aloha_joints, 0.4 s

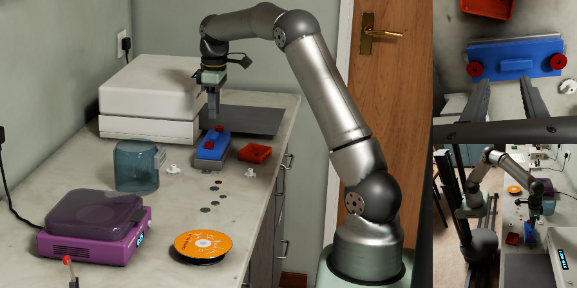R joints 39 34 -10 72 6 74 -49, 462 -424 129, 0 0 -100, 0 100 0, 36. Torso joints 370. Camera 77 1369 752, 19 -91 -36, -98 -21 1
[0.682, 0.594, -0.171, 1.260, 0.097, 1.299, -0.850, 0.33, 0.370]

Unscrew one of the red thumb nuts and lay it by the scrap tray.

[0.623, 0.625, -0.296, 1.240, 0.179, 1.304, -0.296, 0.33, 0.370]
